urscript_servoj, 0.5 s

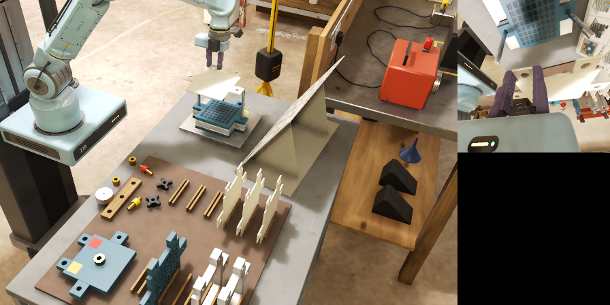R joints -11 31 30 88 -47 81 117, 528 249 240, 4 -12 -99, 100 -6 5, 27. Torso joints 541. Base. Camera 1027 -869 962, -28 69 -66, 91 40 4
servoj([-0.1904, 0.5446, 0.5236, 1.5340, -0.8182, 1.4220, 2.0505])
rq_move(161)
set_torso([0.541])
set_base([0.000, 0.000, 0.0000])

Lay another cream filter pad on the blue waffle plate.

servoj([-0.2899, 0.5921, 0.4949, 1.4743, -0.8993, 1.5624, 2.0064])
rq_move(254)
